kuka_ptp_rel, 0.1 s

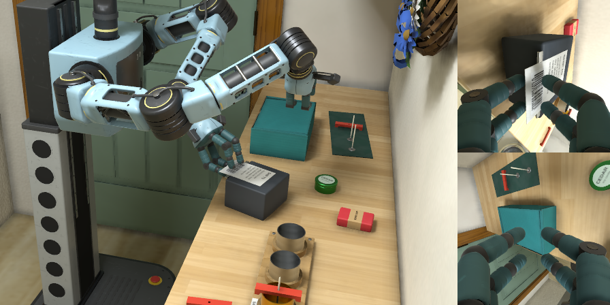R joints 96 28 -66 61 -67 87 -45, 586 -70 234, 7 66 -75, -7 -74 -67, 17, tips 19 -17 131, 19 16 131, -19 17 131, -19 -17 131. L joints 118 -10 -111 104 -128 64 112, 440 -184 79, 73 -34 -59, 55 -21 81, 17, tips 19 17 131, 19 -17 131, -19 -17 131, -19 17 131. Torso joints 584. Base. Camera 673 -1438 785, -17 87 -47, 98 21 5

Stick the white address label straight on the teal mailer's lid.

R: GRIP(17.5)
L: PTP_REL {A1 0.01, A2 0.09, A3 -0.02, A4 0.03, A5 0.00, A6 -0.05, A7 -0.05}
L: GRIP(9.7)
L: SET_thumb({thumb_x 0.0, thumb_y -5.2, thumb_z -0.1})
L: SET_index({index_x 0.0, index_y 6.3, index_z -0.1})
L: SET_middle({middle_x 0.0, middle_y 4.9, middle_z -0.4})
L: SET_ring({ring_x 0.0, ring_y -4.0, ring_z -0.4})
